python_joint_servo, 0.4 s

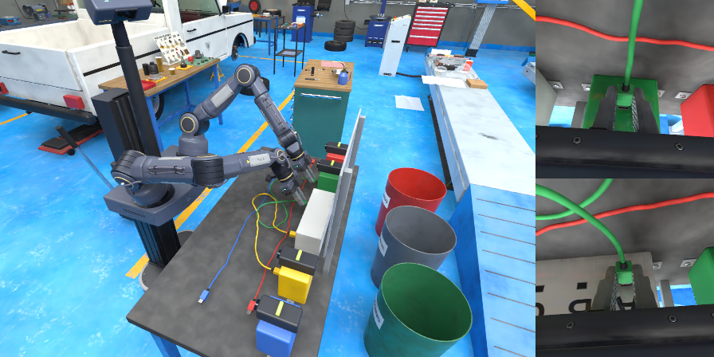R joints -5 76 47 73 -105 63 81, 636 71 899, 57 0 -82, 1 100 0, 17. L joints 3 45 -3 93 -72 12 56, 636 240 897, 57 -1 -82, 0 100 0, 17. Torso joints 539. Base. Camera 807 -785 1665, -28 75 -60, 93 36 0
right.servo_j([-0.079, 1.335, 0.815, 1.278, -1.838, 1.106, 1.412])
right.gripper.move(0.017)
left.servo_j([0.057, 0.787, -0.045, 1.630, -1.249, 0.210, 0.981])
left.gripper.move(0.017)
torso.move(0.539)
base.move(0.000, 0.000, 0.000)

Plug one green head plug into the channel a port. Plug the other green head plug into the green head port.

right.servo_j([-0.079, 1.360, 0.833, 1.220, -1.840, 1.106, 1.365])
right.gripper.move(0.000)
left.servo_j([0.097, 0.811, 0.014, 1.576, -1.206, 0.250, 0.910])
left.gripper.move(0.000)
